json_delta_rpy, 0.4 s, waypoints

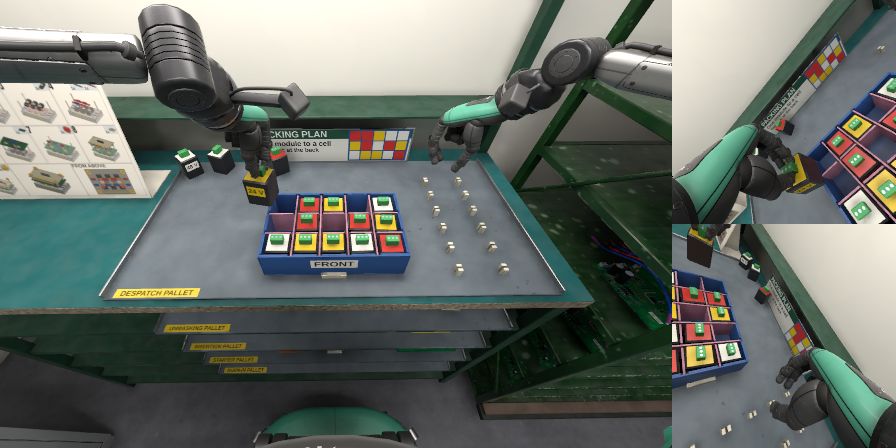R 556 -230 162, 0 0 -100, 76 65 0, 25, tips 15 26 125, 24 67 126, 6 66 126, -10 40 66, -21 40 59. L 498 132 194, 5 13 -99, -99 14 -3, 8, tips 15 -34 125, 25 -57 126, 6 -59 125, -10 -43 56, -22 -42 51. Base. Head -1 43. Camera 125 -1 461, 66 -1 -75, -1 -100 0

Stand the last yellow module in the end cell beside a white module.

{"right": {"position": {"x": 0.0, "y": -0.3, "z": -0.3}, "thumb": {"thumb_x": 0.2, "thumb_y": -0.2, "thumb_z": 0.0}, "index": {"index_x": 0.0, "index_y": 0.1, "index_z": 0.0}, "middle": {"middle_x": 0.0, "middle_y": 0.1, "middle_z": 0.0}, "ring": {"ring_x": -0.1, "ring_y": 0.4, "ring_z": 0.3}, "little": {"little_x": 0.3, "little_y": 0.0, "little_z": 0.1}}, "left": {"position": {"x": -21.6, "y": -25.9, "z": -34.9}, "rotation": {"roll": -0.4, "pitch": -0.3, "yaw": 11.6}, "grip": 0.00, "thumb": {"thumb_x": 3.7, "thumb_y": -24.2, "thumb_z": -9.1}, "index": {"index_x": -3.3, "index_y": 13.8, "index_z": -5.2}, "middle": {"middle_x": -0.6, "middle_y": 10.8, "middle_z": -5.0}, "ring": {"ring_x": -0.1, "ring_y": -0.2, "ring_z": -0.1}, "little": {"little_x": 0.7, "little_y": 0.8, "little_z": 0.6}}}
